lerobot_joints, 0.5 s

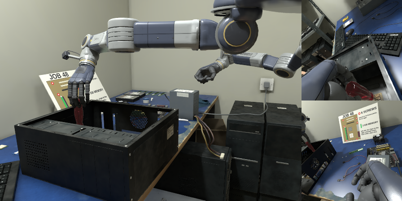R joints 26 66 -58 46 109 -83 -10, 565 -64 215, -59 58 -56, 74 67 -9, 8, tips 18 30 106, 18 64 108, 7 43 74, -10 40 66, -21 40 59. L joints 54 90 -96 44 66 -111 130, 458 580 202, -1 2 -100, 81 -58 -2, 23, tips 16 -28 125, 22 -67 126, 4 -64 125, -13 -59 121, -28 -61 109. Torso joints 670. Base. Camera -421 692 411, 88 -40 -24, -42 -91 -2
{"right_j1.pos": 25.7, "right_j2.pos": 65.9, "right_j3.pos": -57.6, "right_j4.pos": 46.0, "right_j5.pos": 109.4, "right_j6.pos": -83.5, "right_j7.pos": -9.8, "right_grip.pos": 8, "right_thumb_x.pos": 17.6, "right_thumb_y.pos": 30.4, "right_thumb_z.pos": 106.5, "right_index_x.pos": 17.6, "right_index_y.pos": 63.8, "right_index_z.pos": 107.9, "right_middle_x.pos": 6.6, "right_middle_y.pos": 43.1, "right_middle_z.pos": 74.4, "right_ring_x.pos": -9.7, "right_ring_y.pos": 40.1, "right_ring_z.pos": 65.8, "right_little_x.pos": -21.0, "right_little_y.pos": 39.6, "right_little_z.pos": 59.5, "left_j1.pos": 53.8, "left_j2.pos": 89.9, "left_j3.pos": -96.0, "left_j4.pos": 44.0, "left_j5.pos": 65.5, "left_j6.pos": -111.4, "left_j7.pos": 130.5, "left_grip.pos": 24, "left_thumb_x.pos": 15.8, "left_thumb_y.pos": -27.6, "left_thumb_z.pos": 124.8, "left_index_x.pos": 21.5, "left_index_y.pos": -67.1, "left_index_z.pos": 125.7, "left_middle_x.pos": 3.9, "left_middle_y.pos": -63.7, "left_middle_z.pos": 124.9, "left_ring_x.pos": -12.9, "left_ring_y.pos": -59.0, "left_ring_z.pos": 121.4, "left_little_x.pos": -27.6, "left_little_y.pos": -60.8, "left_little_z.pos": 108.8, "t1.pos": 670.4, "forward.pos": 0.0, "left.pos": 0.0, "turn_left.pos": 0.0}

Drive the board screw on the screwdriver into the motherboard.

{"right_j1.pos": 25.7, "right_j2.pos": 65.9, "right_j3.pos": -57.6, "right_j4.pos": 45.9, "right_j5.pos": 109.5, "right_j6.pos": -83.5, "right_j7.pos": -9.8, "right_grip.pos": 9, "right_thumb_x.pos": 17.6, "right_thumb_y.pos": 29.6, "right_thumb_z.pos": 106.6, "right_index_x.pos": 17.5, "right_index_y.pos": 63.7, "right_index_z.pos": 107.8, "right_middle_x.pos": 6.6, "right_middle_y.pos": 43.2, "right_middle_z.pos": 74.6, "right_ring_x.pos": -9.7, "right_ring_y.pos": 40.4, "right_ring_z.pos": 64.9, "right_little_x.pos": -21.7, "right_little_y.pos": 39.6, "right_little_z.pos": 58.9, "left_j1.pos": 50.2, "left_j2.pos": 87.9, "left_j3.pos": -94.8, "left_j4.pos": 35.8, "left_j5.pos": 65.7, "left_j6.pos": -113.3, "left_j7.pos": 134.5, "left_grip.pos": 8, "left_thumb_x.pos": 19.7, "left_thumb_y.pos": -55.8, "left_thumb_z.pos": 114.7, "left_index_x.pos": 20.1, "left_index_y.pos": -43.6, "left_index_z.pos": 116.8, "left_middle_x.pos": 4.4, "left_middle_y.pos": -58.8, "left_middle_z.pos": 123.2, "left_ring_x.pos": -12.9, "left_ring_y.pos": -59.0, "left_ring_z.pos": 121.4, "left_little_x.pos": -27.6, "left_little_y.pos": -60.8, "left_little_z.pos": 108.8, "t1.pos": 670.4, "forward.pos": 0.1, "left.pos": 0.0, "turn_left.pos": 0.0}
